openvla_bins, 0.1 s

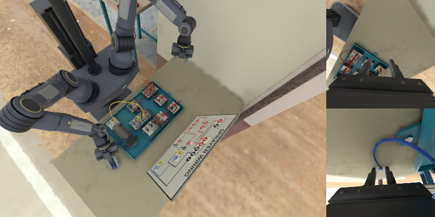R -268 305 864, 25 88 40, 92 -34 19, 26. L 94 -253 918, -8 56 82, 99 14 0, 50. Base. Camera 946, 5 -38 -93

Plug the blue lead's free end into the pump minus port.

128 128 128 128 128 128 0 128 128 128 128 128 128 116 128 128 128
